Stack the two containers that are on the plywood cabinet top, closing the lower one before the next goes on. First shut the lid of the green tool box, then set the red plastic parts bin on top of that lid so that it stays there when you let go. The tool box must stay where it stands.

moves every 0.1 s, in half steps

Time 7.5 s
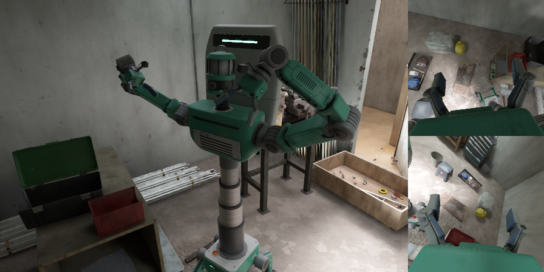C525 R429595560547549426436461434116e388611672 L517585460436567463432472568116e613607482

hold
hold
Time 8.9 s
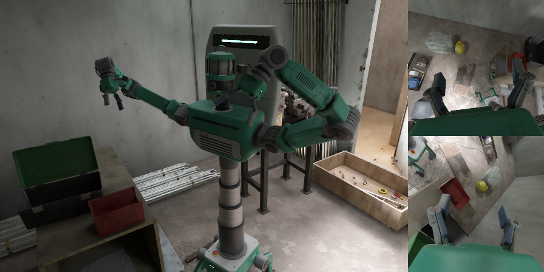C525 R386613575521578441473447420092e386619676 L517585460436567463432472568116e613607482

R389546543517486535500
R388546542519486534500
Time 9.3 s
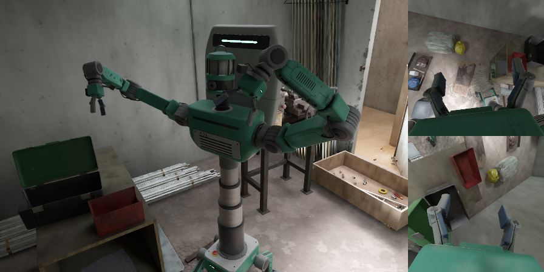C525 R362623584507588453494453412092e385621676 L516585460436567463432472568116e613607482

R389544543519486531500
R386544543519486528500e489508483
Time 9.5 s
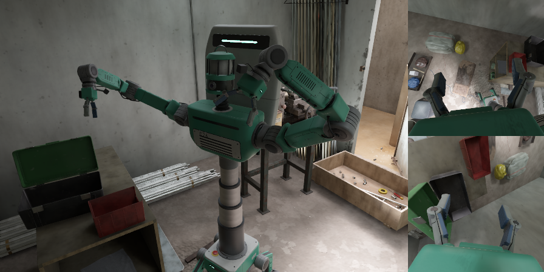C525 R351627588500591459504459409092e385622675 L517585460436567463432472568116e613607482

R386542543521486527500e488508479
R388544542520486525500
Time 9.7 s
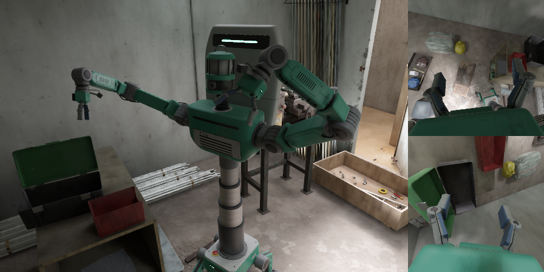C525 R339632593494594465512466407092e383623673 L517585460436567463432472568116e613607482

R388544542520486525500
R388542542520486525500
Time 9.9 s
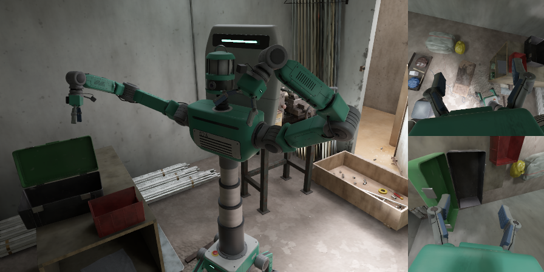C525 R327637597489595471519474405092e382623671 L516585460436567463432472568116e613607482

R388542542520488522500
R388542542519488521500
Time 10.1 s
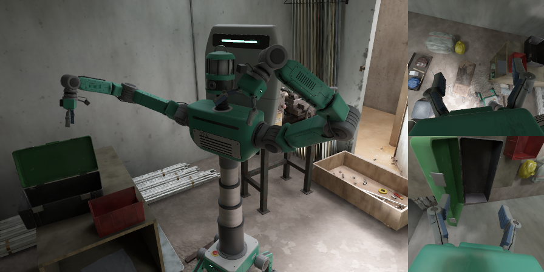C525 R315642602483596477526482405092e381623668 L516585460436567463432472568116e613607482

R388544539519488521500e484506447
R391546539520488520500e482510435
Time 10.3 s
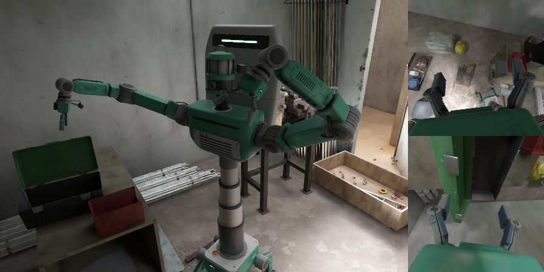C525 R303647606478596482531490405092e380623663 L516585460436567463432472568116e613607482

R399550536519488518500e480514429
R411550529515490516500
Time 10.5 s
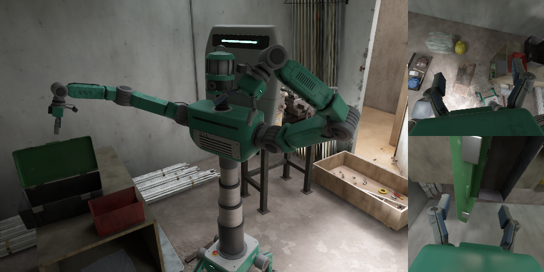C525 R292652610473596488536498407092e378624656 L516585460436567463432472568116e613607482

R438546518513494513500
R466536509510496510500
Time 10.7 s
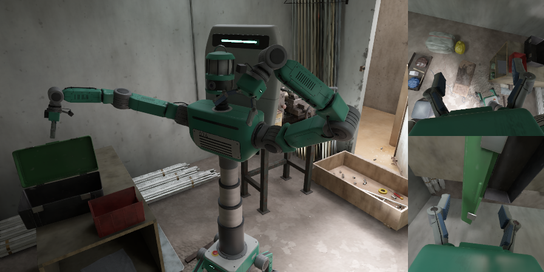C525 R284658612470595492538504408092e377626650 L516585460436567463432472568116e613607482

R487518503
R498504501
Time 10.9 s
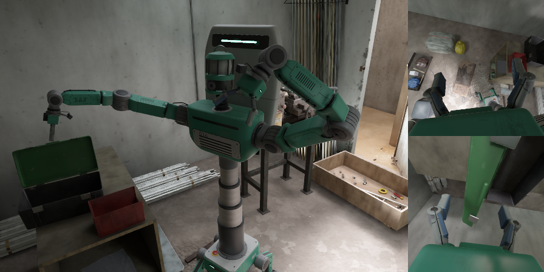C525 R282661613468595494539507408092e376627649 L516585460436567463432472568116e613607482

hold
hold
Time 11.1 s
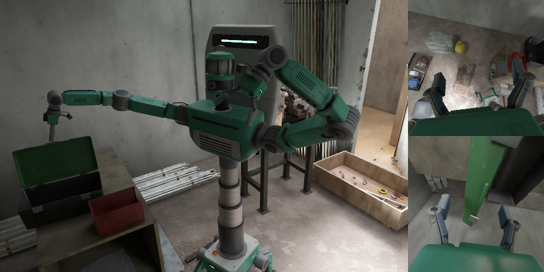C525 R282661613468595494539507408092e376628649 L516585460436567463432472568116e613607482

hold
hold
R507494499
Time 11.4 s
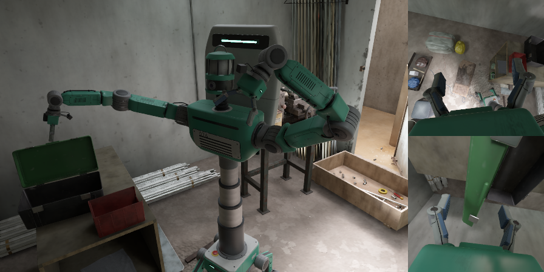C525 R282661613468594494539507408092e376628649 L516585460436567463432472568116e613607482

R510490500
hold
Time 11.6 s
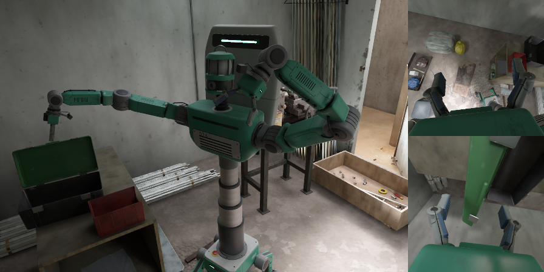C525 R283660613468594494539507408092e376627650 L516585460436567463432472568116e613607482

hold
hold
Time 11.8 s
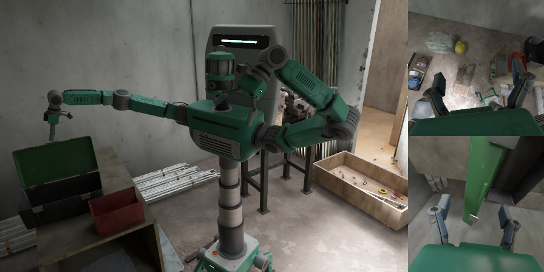C525 R283660613468594494539507408092e376627650 L516585460436567463432472568116e613607482

R504518499
R504542502
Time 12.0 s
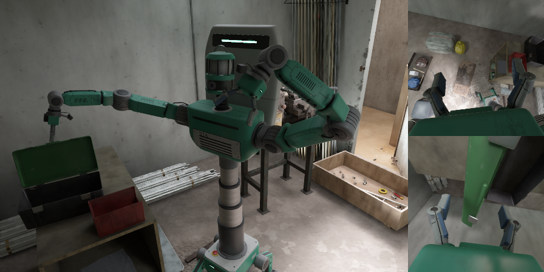C525 R283663612468594494539507408092e376628651 L516585460436567463432472568116e613607482

R504566505
R504576505
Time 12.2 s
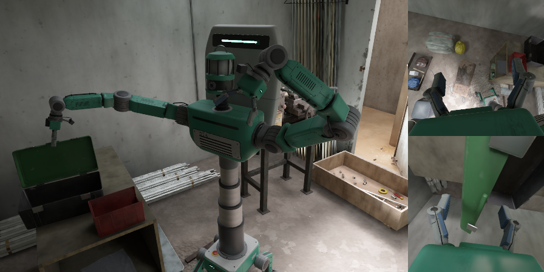C525 R283671613468594494539507408092e376630653 L516585460436567463432472568116e613607482

R504570499498498501500
R508552491
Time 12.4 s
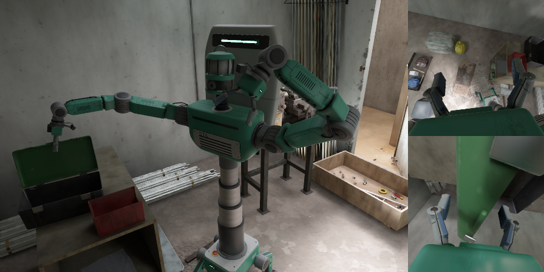C525 R283679612468594493539507408092e376633656 L516585460436567463432472568116e613607482

R514518479502500503500
R520486467508500504500e499498483
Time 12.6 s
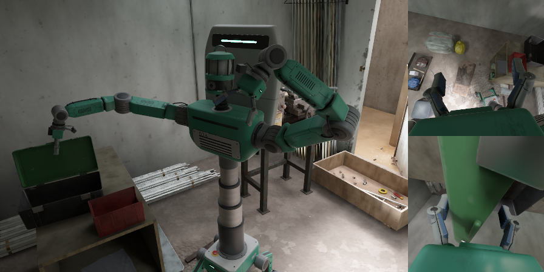C525 R284680610467594495539509408092e375634657 L516585460436567463432472568116e613607482

R526468452511500504500
R529468442514500505500
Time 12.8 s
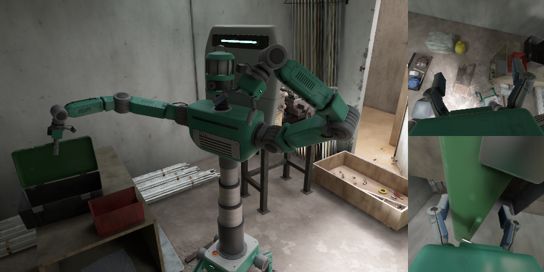C525 R286678605465594499539513409092e375633655 L516585460436567463432472568116e613607482

R533470431516500508500
R538474425519500508500
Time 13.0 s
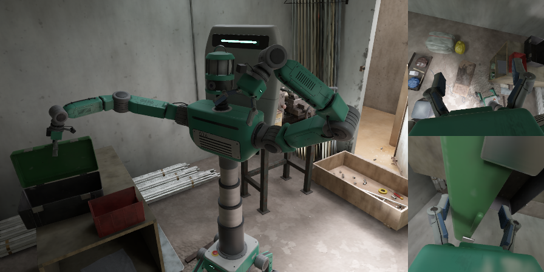C525 R289675598463593504538520410092e376630650 L516585460436567463432472568116e613607482

R540482421519500508500
R539490419520500510500
